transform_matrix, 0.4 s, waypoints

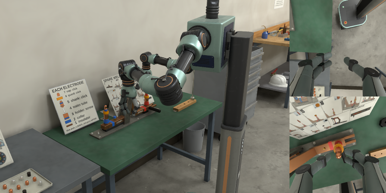R 575 -302 191, 1 1 -100, -50 -86 -1, 34, tips 0 -26 146, 12 25 146, -12 25 146. L 344 364 314, -1 -2 -100, -97 25 1, 29, tips 0 24 145, 12 -22 146, -12 -22 146. Base. Camera -341 1586 940, 41 -84 -36, -90 -44 -1
right matrix: 0.864 -0.503 0.007 0.575 -0.503 -0.864 0.005 -0.302 0.003 -0.008 -1.000 0.191; gripper: 0.034; thumb: 0.000 -0.026 0.146; index: 0.012 0.025 0.146; middle: -0.012 0.025 0.146
left matrix: -0.252 -0.968 -0.013 0.344 -0.968 0.252 -0.020 0.364 0.023 0.007 -1.000 0.314; gripper: 0.029; thumb: 0.000 0.024 0.145; index: 0.012 -0.022 0.146; middle: -0.012 -0.022 0.146
base: 0.000 0.000 0.000

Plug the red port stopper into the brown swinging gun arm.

right matrix: 0.864 -0.504 -0.003 0.556 -0.504 -0.864 0.000 -0.325 -0.003 0.001 -1.000 0.218; thumb: 0.000 -0.026 0.145; middle: -0.012 0.027 0.146
left matrix: -0.252 -0.968 -0.013 0.343 -0.968 0.252 -0.021 0.364 0.024 0.008 -1.000 0.315; gripper: 0.030; index: 0.012 -0.023 0.146
base: 0.000 0.000 0.001
